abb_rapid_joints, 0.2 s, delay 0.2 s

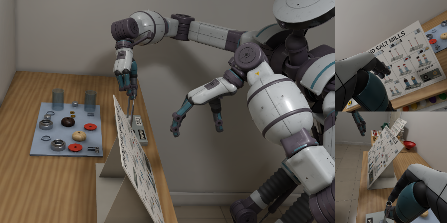R joints 113 61 -79 106 114 -63 -7, 663 -180 193, -30 22 -93, 60 80 0, 1, tips 21 43 153, 24 74 155, 9 55 83. L joints 89 56 -36 140 62 -108 62, 563 211 252, 0 0 -100, -100 0 0, 119, tips 22 14 152, 30 -130 154, 6 -130 154. Torso joints 413. Base. Camera 1065 1231 809, -33 -85 -42, -94 30 13
T_ROB_R: MoveAbsJ [112.9,61.4,-78.6,106.2,114.3,-62.6,-6.5], vmax, fine, tool0;
T_ROB_R: g_MoveTo 1.2;
T_ROB_R: Set_thumb [21.0,43.0,152.7];
T_ROB_R: Set_index [23.9,74.1,154.7];
T_ROB_R: Set_middle [8.8,55.2,82.8];
T_ROB_L: MoveAbsJ [88.5,55.5,-36.0,139.6,62.1,-107.9,62.4], vmax, fine, tool0;
T_ROB_L: g_MoveTo 119.0;
T_ROB_L: Set_thumb [21.5,13.6,151.9];
T_ROB_L: Set_index [29.9,-129.6,153.6];
T_ROB_L: Set_middle [5.8,-130.1,154.5];
Set_torso [413.3];
Set_base [0.0,0.0,0.0];

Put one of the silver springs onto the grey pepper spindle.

T_ROB_R: MoveAbsJ [110.9,61.5,-78.8,106.3,113.3,-61.2,-7.5], vmax, fine, tool0;
T_ROB_R: g_MoveTo 0.2;
T_ROB_R: Set_thumb [21.4,46.5,151.7];
T_ROB_R: Set_index [24.0,70.5,153.7];
T_ROB_R: Set_middle [8.8,55.2,83.0];
Set_base [0.1,0.1,0.0];
